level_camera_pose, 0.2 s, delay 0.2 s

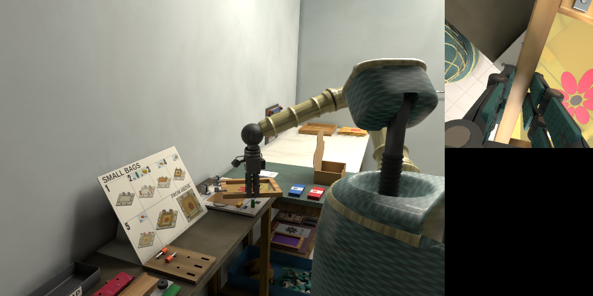R 116 517 1287, 1 100 -1, -6 1 100, 22. Camera 595, 0 25 97, 100 1 0
R529629572501600499494501600022

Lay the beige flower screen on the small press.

R518630583501600500522500597000
